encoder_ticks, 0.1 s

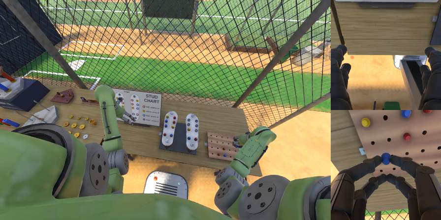R joints 38 5 15 80 147 113 24, 440 -458 122, 14 -2 -99, 15 99 0, 12, tips 19 -13 147, 18 15 147, -18 7 146, -18 -5 147. L joints 26 -31 78 69 68 -157 132, 397 350 286, 0 0 -100, 0 -100 0, 126, tips 18 74 147, 18 -74 147, -18 -74 147, -18 74 147. Torso joints 822. Base. Camera 103 11 917, 56 10 -82, 18 -98 0
2482,2101,2219,2962,3717,3336,2320,12,19,-13,147,18,15,147,-18,7,146,-18,-5,147,2342,1693,2938,2835,2819,262,3548,126,18,74,147,18,-74,147,-18,-74,147,-18,74,147,822,0,0,2048

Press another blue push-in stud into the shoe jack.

2414,2043,2269,3036,3656,3435,2336,0,19,-8,145,18,7,145,-18,2,144,-18,0,144,2342,1693,2938,2835,2819,262,3548,126,18,74,147,18,-74,147,-18,-74,147,-18,74,147,822,0,0,2048
